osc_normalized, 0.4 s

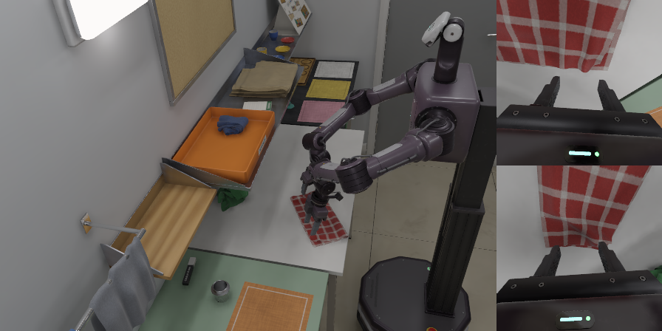R 511 5 69, 22 -18 -96, 70 71 3, 63. L 473 224 62, 23 14 -96, -50 87 0, 63. Base. Camera 258 1483 1324, 27 -76 -59, -96 -28 -8

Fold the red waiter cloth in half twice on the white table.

[-0.092, 0.027, 0.006, 0.052, 0.056, -0.421, -0.23, 0.024, -0.054, 0.002, -0.040, 0.070, -0.013, -0.23, 0.000, 0.000, 0.000]
